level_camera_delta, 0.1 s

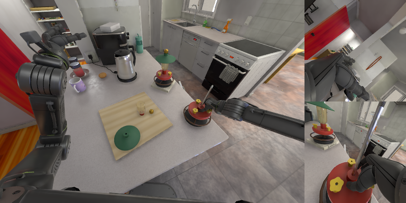R 279 457 368, -36 90 23, 45 -5 89, 22, tips 13 16 104, 13 63 106, 5 38 53, -9 35 48, -19 35 43. L -266 90 394, 43 -17 89, 90 12 -41, 81, tips 13 10 103, 18 -89 104, 3 -89 105, -11 -90 102, -24 -88 86. Base. Camera 1485, 0 74 67, 100 1 0

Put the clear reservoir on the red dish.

R500500500500500500503t500498500i500502500m500499505r500499505l501498504 L500500500
